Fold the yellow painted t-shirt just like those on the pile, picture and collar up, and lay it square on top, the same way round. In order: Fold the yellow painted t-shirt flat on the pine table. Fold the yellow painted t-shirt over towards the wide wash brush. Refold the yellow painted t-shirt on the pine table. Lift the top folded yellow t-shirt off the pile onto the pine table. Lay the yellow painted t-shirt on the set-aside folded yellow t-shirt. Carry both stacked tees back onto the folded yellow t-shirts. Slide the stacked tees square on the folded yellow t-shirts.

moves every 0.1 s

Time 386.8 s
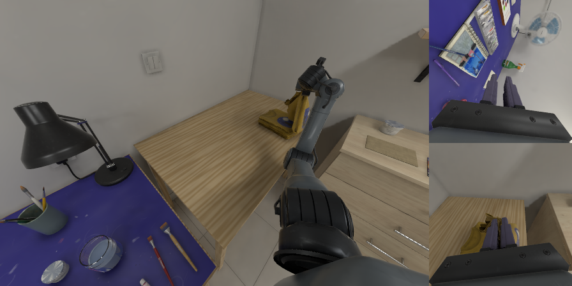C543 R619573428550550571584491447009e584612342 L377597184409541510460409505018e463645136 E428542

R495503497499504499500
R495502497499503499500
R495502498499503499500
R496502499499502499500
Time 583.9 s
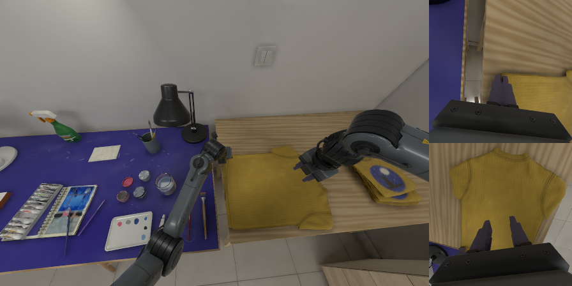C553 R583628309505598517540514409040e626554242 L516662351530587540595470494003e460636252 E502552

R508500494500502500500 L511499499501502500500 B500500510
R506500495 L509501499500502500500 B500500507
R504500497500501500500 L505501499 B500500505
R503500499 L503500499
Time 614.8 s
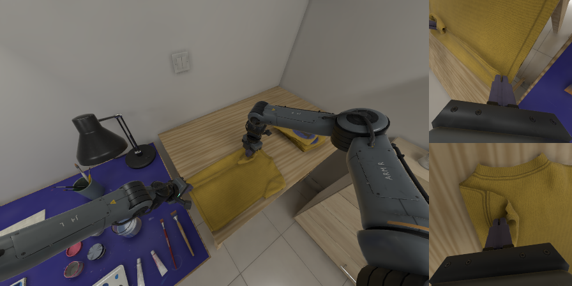C551 R547664364501600500553500415003e592567313 L471662317538581545440559445003e405561239 E470550

R500496500
R501492499
R502490497
R503489495
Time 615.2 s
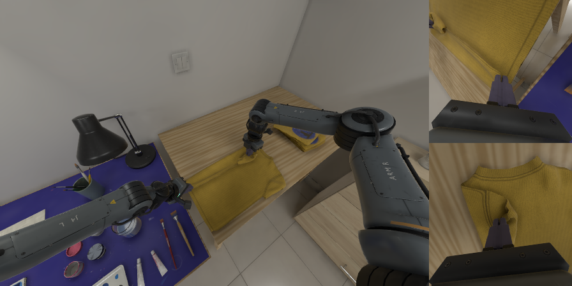C551 R548661363501600500553500415003e593566313 L471662317538581545440559445003e405561239 E470550

R504489494
R504491494
R502495496
hold
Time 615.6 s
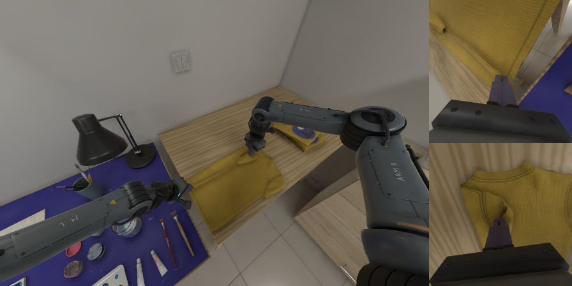C551 R549657361501600500553500415003e597564311 L471662317538581545440559445003e405561239 E470550

hold
R500500500
R501500499501500501500
R502500498502500502500
R503499496503500502500
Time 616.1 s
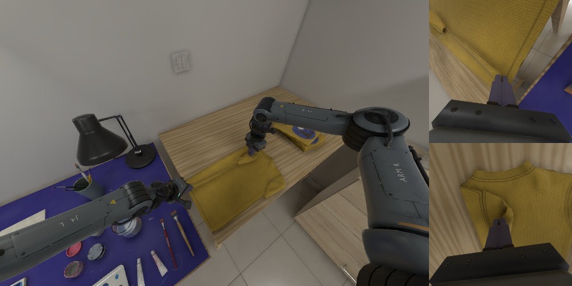C551 R549657361500600501553501415003e599565311 L471662317538581545440559445003e405561239 E470550

R504498495504500502500
R503498495505500503500e519498491
R504499495505500504500e520499490
R505499494505500504500
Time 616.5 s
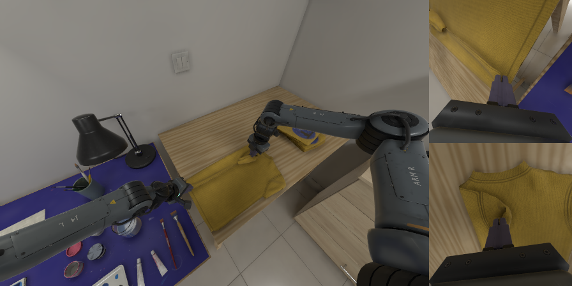C551 R551657358495599509552510415003e607564307 L471662317538581545440559445003e405561239 E470550

R505499493506500504500
R504500493506500504500
R505501492506500504500
R505501492507500505500
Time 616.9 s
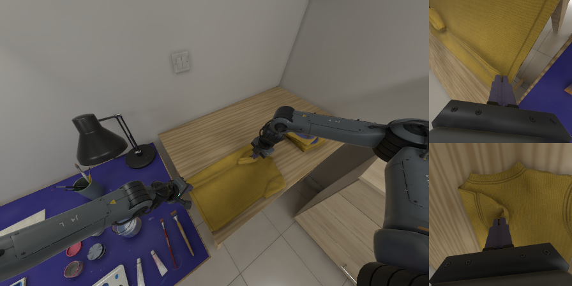C551 R553657355489598518552521417003e616566301 L471662317538581545440559445003e405561239 E470550

R505502492507500505500
R506503492507500505500
R505503492508500505500
R505503492508500505500
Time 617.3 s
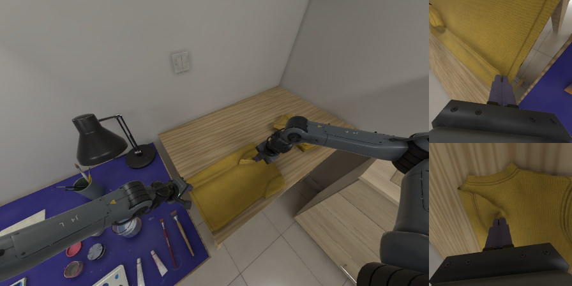C551 R555658352482594529549534420003e626570292 L471662317538581545440559445003e405561239 E470550

R505504493507500505500
R505504494506500504500
R504504495506500504500
R503504496506500504500
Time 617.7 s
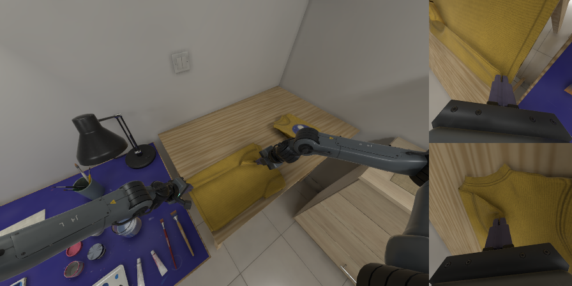C551 R557659349477589539547545424003e633573284 L471662317538581545440559445003e405561239 E470550

R503504496506500504500
R503504496506500504500
R502504496505500503500
R502503497504499503500
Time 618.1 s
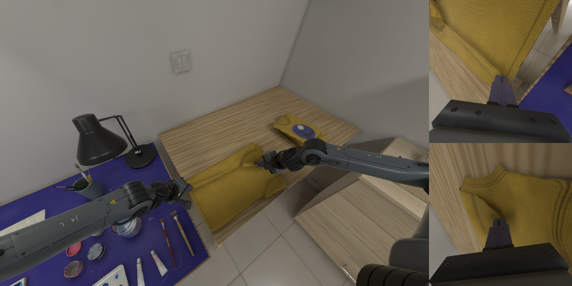C551 R558661347473585545545553428003e637575278 L471662317538581545440559445003e405561239 E470550

R502503498504499503500
R502503498504500502500
hold
R500500500501500501500
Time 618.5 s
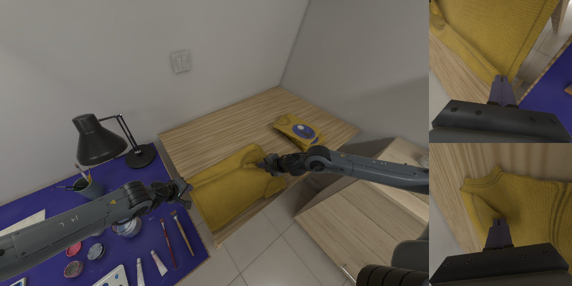C551 R559662346470581550543558431003e639576275 L471662317538581545440559445003e405561239 E470550

hold
hold
hold
hold
R499500501 L500501500
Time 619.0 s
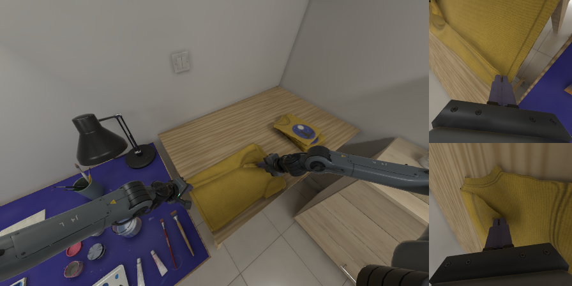C551 R559662346469581550543559432003e640576274 L471662317538581545440559445003e405561239 E470550

R498500502 L501502500
R498500503 L501502499
R498500504 L501502499
R498500503
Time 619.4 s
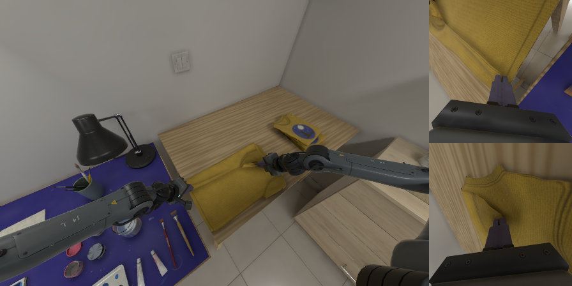C551 R558662348469581550543559431003e639576276 L471663317538581545440558445003e405562239 E470550

R498500502500500500510 L500501500500501500510
R499500501500500500507 L500501500500501500507
hold
hold
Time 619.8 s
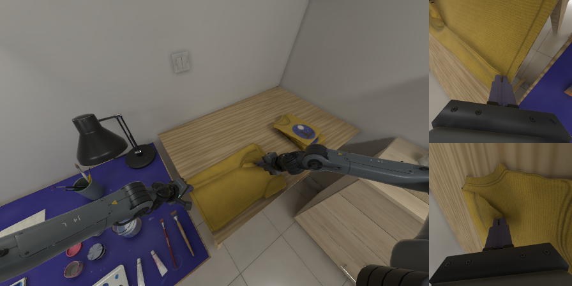C551 R558662348469581550543559431003e638576276 L471664317538581545440558445003e405562240 E470550

hold
hold
R500500500500500500507 L500500500500500500506
hold
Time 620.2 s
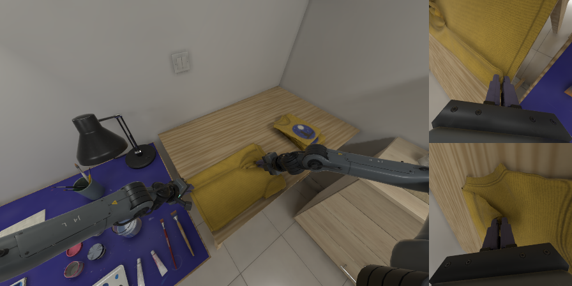C551 R558662348469581550543559431009e638576276 L471664317538581545440558445010e405562240 E470550

hold
hold
hold
hold
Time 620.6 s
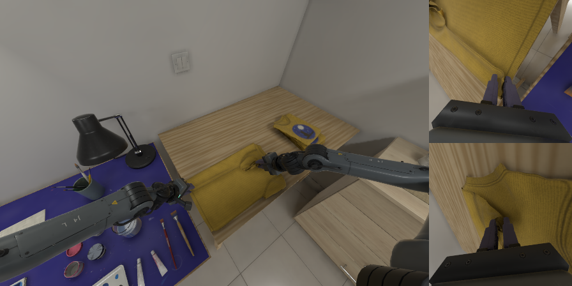C551 R558662348469581550543559431016e638576276 L471664317538581545440558445016e405562240 E470550

hold
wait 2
R501498499 L499497499
R502497497 L498495497
R503496495 L497494496
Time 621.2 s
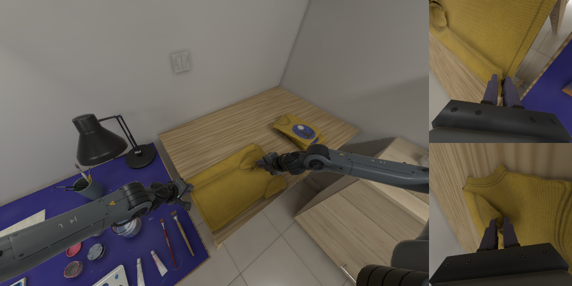C551 R558661347469581550543559431016e639576275 L470662316538581545440558445016e405561239 E470550

R503495494 L497494496
R504494494 L497493496
R504494495 L497492496
R503495495 L496492496
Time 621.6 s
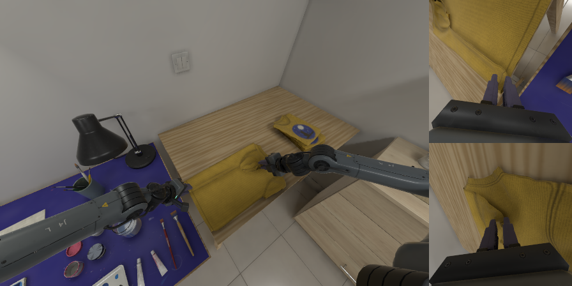C551 R560659345469581550543559431016e641576272 L469659315538581545440559445016e403559237 E470550

R503495495 L496493496
R503495495 L497494496
R503496496500500500520 L498495497500499500520
R503495497499500499500 L500494498498496500500
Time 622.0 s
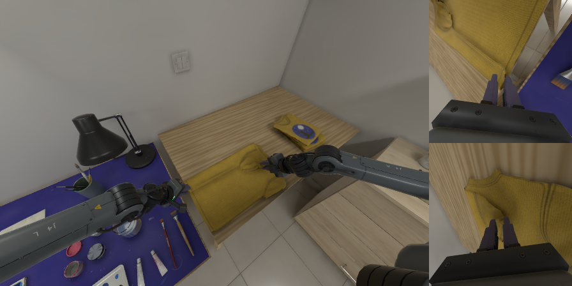C551 R561657342469581550543559431016e642577268 L468656313538581545441558444016e401556235 E470550

R503493497498501498500 L503493498496494500500
R503492497498501497500 L505492497494493500500
R504492497497500497500 L505491497493491499500
R504491496497500497500 L505490497492490499500
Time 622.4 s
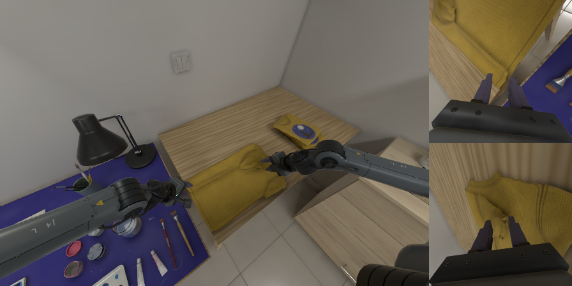C551 R563653341473584547545554429036e642576268 L469653312533585541449553432036e403553236 E470550

R505491496497501496500 L506490496492489499500
R505490496497501496500 L507489496492489500500
R504489496497500496500 L507489496492489500500
R505490495497500496500 L506489496492489499500
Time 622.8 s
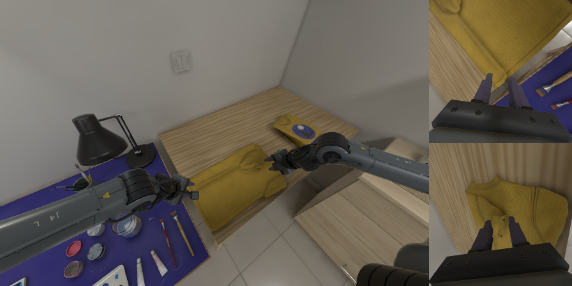C551 R565648339478587543547548426036e642576270 L472648310527589536462544418036e407549238 E470550

R505491495497500496500 L506489496492489499500
R504491496497501496500 L506490496492490499500
R504491496497501496500 L506490497493491499500
R504491497497500497500 L505492497493492500500
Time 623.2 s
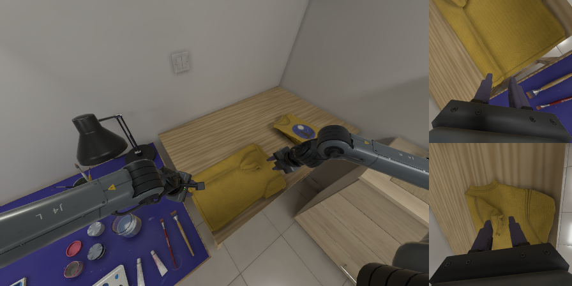C551 R567644337484590540549542424036e641575272 L475643308523593529476534409036e411546239 E470550

R504493497498500498500 L504493496494493500500
L502496498
R500500499499501499500
L500500500500500500500
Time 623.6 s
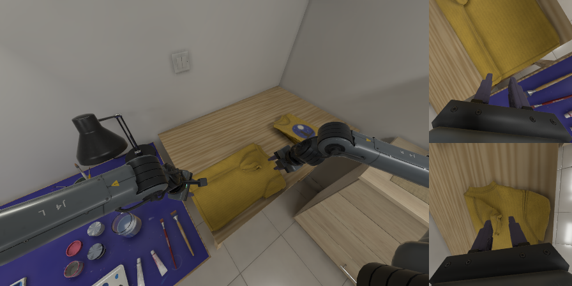C551 R567643336485591538549540423036e640574273 L476642307522594526480531407036e413545240 E470550

hold
hold
R499500501500499500500 L499500499 B500500499
R496500502 L497500499500499500500 B500500496
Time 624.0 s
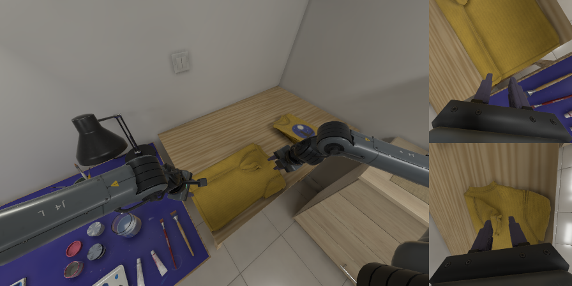C551 R567643337485591538550540423036e640574274 L475642307522594526481531407036e413545240 E470550

R493500502500499500500 L494500499500498500500 B500500494
R491500503500498500500 L493500498500498500500 B500500492
R489500503500497500500 L491500496500498500500 B500500489
R487500504500497500500 L490500495500498500500 B500500487
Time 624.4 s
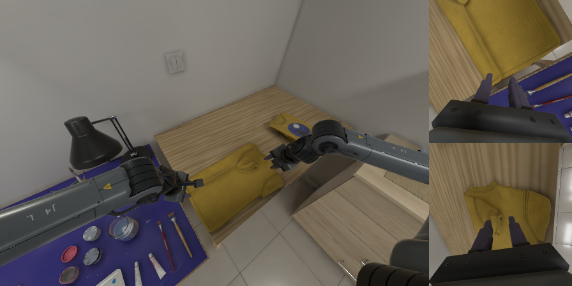C551 R563643338484591537552540425036e638573277 L472642306521594527484531406036e410545238 E470550

R484500504500497500500 L489500495500497500500 B500500485
R482500505500497500500 L487500495500496500500 B500500483
R481500505500496500500 L486500493500496500500 B500500482
R480499505500496500500 L484500493500496500500 B500500481
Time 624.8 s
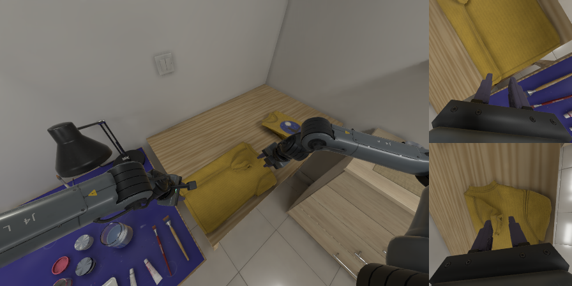C551 R555643340482591536557540428036e633572284 L466642303519594528489531405036e406545234 E470550

R478499505500496500500 L484500492500496500500e491496490 B500500479
R477500505500496501500 L484500491500496500500 B500500478
R477500504500495501500e485494515 L484500491500496500500 B500500478
R476500504500495500500e483490516 L483501490500495500500 B500500477
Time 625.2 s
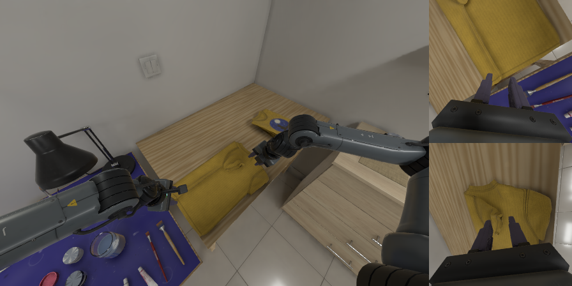C551 R545643342479591535561540432036e626570292 L459642300518594530495531405036e401544229 E470550

R476500504500496500500 L482500490500495500500 B500500477
R476500503500496500500 L483500490499496500500 B500500477
R477500503500495500500 L485500490499496500500 B500500478
R478500503500495500500 L485500490500495500500 B500500479
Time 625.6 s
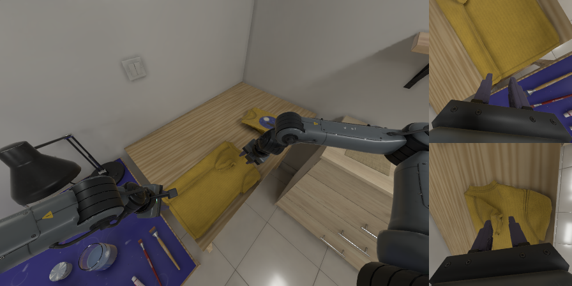C551 R534643344477591533566540436036e619566299 L451642295515594530502530405036e396543224 E470550

R478500502500496500500 L486500490500496500500 B500500479
R479500501500496500500 L487500491500496500500 B500500480
R481500501500496500500 L488500491500496500500 B500500482
R483500501500497500500 L489500492500497500500 B500500484
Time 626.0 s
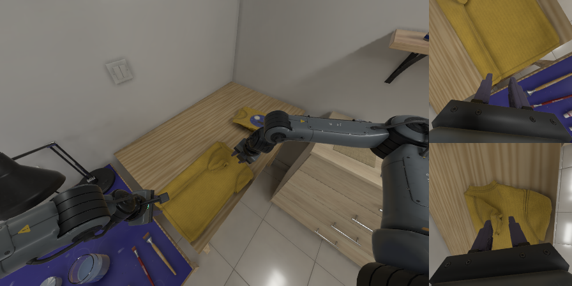C551 R526643345475591532569540440036e612565303 L446642292514594531507530405036e392544219 E470550

R485500500500497500500 L490500493500497500500 B500500486
R487500500 L491500493500497500500 B500500488
R489500500500498500500 L493500494 B500500490
R491500500 L495500496500499500500 B500500492
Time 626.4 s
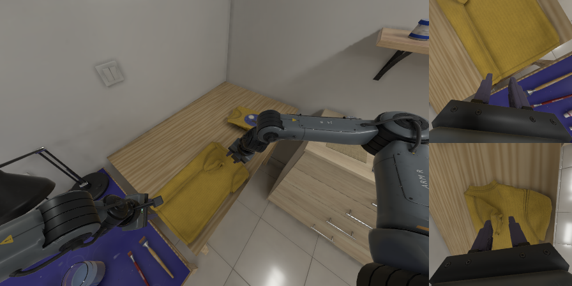C551 R520643345474591531572540443036e607564306 L442642288513594532511531405036e389544215 E470550

R495500500500499500500 L497500498500499500500 B500500494
R497500500 L499500499 B500500496
L500500499
hold
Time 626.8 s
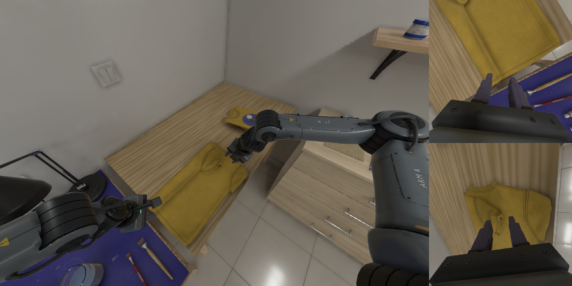C551 R518643345474591531572540443036e606564307 L441642288512594532512531406036e389544215 E470550

hold
hold
R503501498499500499500 L506501496499497500500
R506502495498500498500 L511502493497493500500
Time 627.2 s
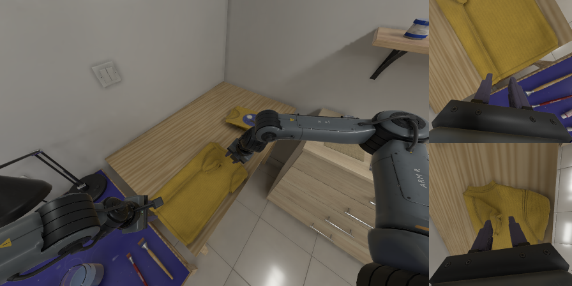C551 R519643345475592530572539443036e607564307 L443642287511594531515529406036e389544215 E470550

R507502494497500497500 L514503491496492500500
R508502494496500497500 L516503490496491500500
R508502493496500497500 L517503489495490500500
R509503493496500496500 L517503489495489500500
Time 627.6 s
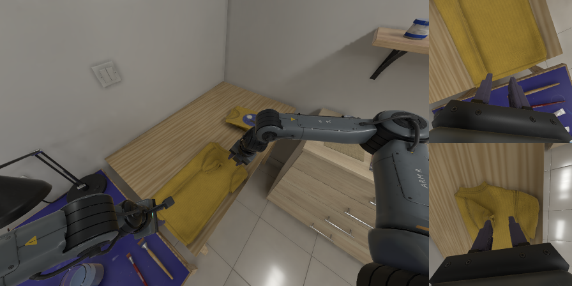C551 R523644342479595525574532440036e607564307 L450643282507596526529523407036e393543221 E470550

R508503493496500496500 L518503488495489500500
R508504493496500496500 L519504488494488499500
R509504492495500496500 L518504489494488499500
R509504492495500496500 L518505489494488500500
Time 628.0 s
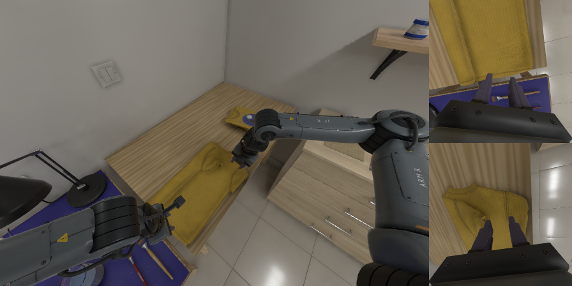C551 R526646338485597518575523439036e606564307 L458645277504598518546515412036e399543228 E470550

R509504493495500496500 L518505489494487500500
R509504493495500496500 L516505489494487500500
R507505494496500496500 L515505490495490500500e514500513
R506505494497500496500 L514506491496493500500
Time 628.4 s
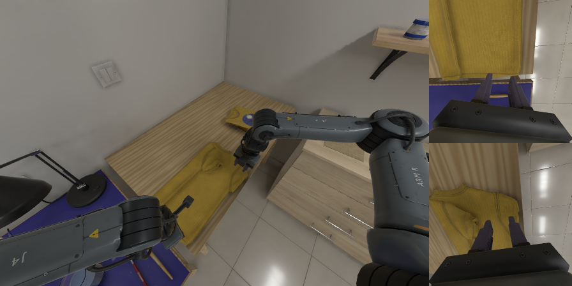C551 R530648335490599512576515437036e605564308 L464647272501599511559509420036e406544234 E470550

R506505494497500497500 L512507492497493500500
R506505494497500497500 L511507493497493500500
R506505495497500497500e498496501 L510507493497494499500
R504505496497500498500e496494501 L509507494497494499500
